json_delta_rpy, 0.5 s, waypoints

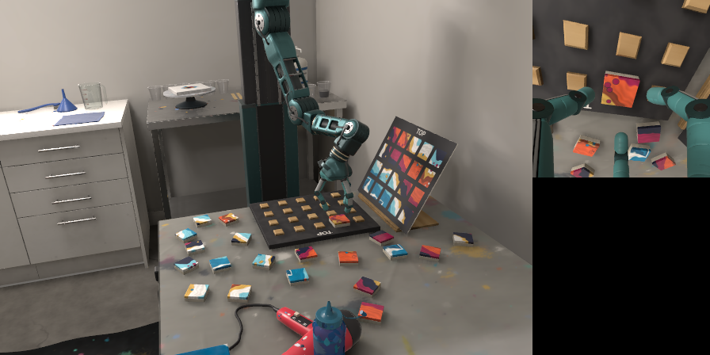R 492 110 83, 12 6 -99, 28 96 9, 71, tips 0 -44 152, 37 22 152, -38 22 152. Base. Camera 1723 -319 705, -92 15 -37, 18 98 -6

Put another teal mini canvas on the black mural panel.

{"arm": {"position": {"x": 6.1, "y": -11.3, "z": 14.0}, "rotation": {"roll": 23.1, "pitch": -9.3, "yaw": -42.0}, "thumb": {"thumb_x": 0.0, "thumb_y": 0.4, "thumb_z": 0.0}, "index": {"index_x": 0.5, "index_y": 0.0, "index_z": 0.1}, "middle": {"middle_x": -0.9, "middle_y": 0.2, "middle_z": 0.0}}}
